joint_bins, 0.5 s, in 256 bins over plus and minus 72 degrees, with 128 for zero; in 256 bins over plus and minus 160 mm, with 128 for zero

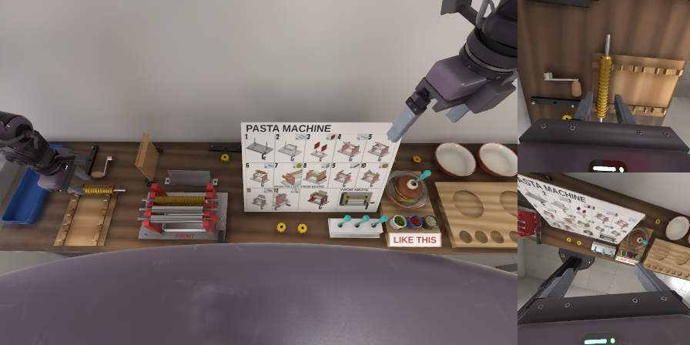R joints 156 58 -136 126 -84 32 126, 376 -277 438, 0 0 -100, 34 -94 0, 110. L joints 80 65 -124 66 -47 12 7, 430 539 74, 0 0 -100, -100 1 0, 38. Torso joints 927. Base. Head 0 63. Camera 118 1 768, 45 0 -89, 0 -100 0

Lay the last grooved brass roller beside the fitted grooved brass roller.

128 128 128 128 128 128 128 255 124 125 128 125 131 129 129 89 128 128 128 128 128 128
